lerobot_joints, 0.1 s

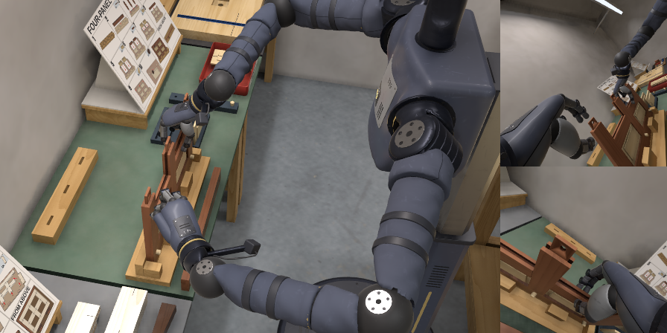R joints 73 27 -92 96 38 -73 84, 587 -65 996, -1 4 -100, 100 -9 -2, 15, tips 16 30 124, 24 60 125, 6 60 125, -10 43 56, -22 42 51. L joints 44 74 -63 97 -4 35 73, 537 258 1113, 39 -60 -70, -38 58 -72, 35, tips 15 -22 125, 24 -72 126, 6 -72 125, -9 -40 66, -21 -39 60. Torso joints 830. Camera 353 1106 2125, 3 -71 -71, -99 -9 5
{"right_j1.pos": 73.0, "right_j2.pos": 27.4, "right_j3.pos": -92.0, "right_j4.pos": 95.5, "right_j5.pos": 38.0, "right_j6.pos": -72.6, "right_j7.pos": 84.1, "right_grip.pos": 15, "right_thumb_x.pos": 15.5, "right_thumb_y.pos": 30.0, "right_thumb_z.pos": 123.9, "right_index_x.pos": 24.3, "right_index_y.pos": 59.6, "right_index_z.pos": 125.4, "right_middle_x.pos": 6.0, "right_middle_y.pos": 59.9, "right_middle_z.pos": 125.1, "right_ring_x.pos": -10.2, "right_ring_y.pos": 43.2, "right_ring_z.pos": 55.9, "right_little_x.pos": -21.9, "right_little_y.pos": 41.8, "right_little_z.pos": 50.7, "left_j1.pos": 44.2, "left_j2.pos": 74.3, "left_j3.pos": -62.6, "left_j4.pos": 97.4, "left_j5.pos": -4.1, "left_j6.pos": 35.1, "left_j7.pos": 73.3, "left_grip.pos": 36, "left_thumb_x.pos": 14.7, "left_thumb_y.pos": -21.9, "left_thumb_z.pos": 124.6, "left_index_x.pos": 23.7, "left_index_y.pos": -71.9, "left_index_z.pos": 125.9, "left_middle_x.pos": 6.4, "left_middle_y.pos": -71.8, "left_middle_z.pos": 125.4, "left_ring_x.pos": -9.5, "left_ring_y.pos": -40.0, "left_ring_z.pos": 65.7, "left_little_x.pos": -21.3, "left_little_y.pos": -38.7, "left_little_z.pos": 59.5, "t1.pos": 830.3}

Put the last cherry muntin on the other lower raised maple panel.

{"right_j1.pos": 72.9, "right_j2.pos": 27.3, "right_j3.pos": -92.1, "right_j4.pos": 95.3, "right_j5.pos": 37.8, "right_j6.pos": -72.5, "right_j7.pos": 84.1, "right_grip.pos": 0, "right_thumb_x.pos": 16.5, "right_thumb_y.pos": 38.0, "right_thumb_z.pos": 121.9, "right_index_x.pos": 23.2, "right_index_y.pos": 55.5, "right_index_z.pos": 124.3, "right_middle_x.pos": 6.0, "right_middle_y.pos": 56.8, "right_middle_z.pos": 124.0, "right_ring_x.pos": -10.6, "right_ring_y.pos": 42.7, "right_ring_z.pos": 55.6, "right_little_x.pos": -21.5, "right_little_y.pos": 41.8, "right_little_z.pos": 50.6, "left_j1.pos": 44.2, "left_j2.pos": 74.3, "left_j3.pos": -62.6, "left_j4.pos": 97.4, "left_j5.pos": -4.2, "left_j6.pos": 35.2, "left_j7.pos": 73.3, "left_grip.pos": 36, "left_thumb_x.pos": 14.9, "left_thumb_y.pos": -21.5, "left_thumb_z.pos": 124.7, "left_index_x.pos": 23.6, "left_index_y.pos": -71.1, "left_index_z.pos": 126.1, "left_middle_x.pos": 6.3, "left_middle_y.pos": -71.3, "left_middle_z.pos": 125.3, "left_ring_x.pos": -9.5, "left_ring_y.pos": -40.0, "left_ring_z.pos": 65.9, "left_little_x.pos": -21.2, "left_little_y.pos": -38.7, "left_little_z.pos": 59.5, "t1.pos": 830.3}
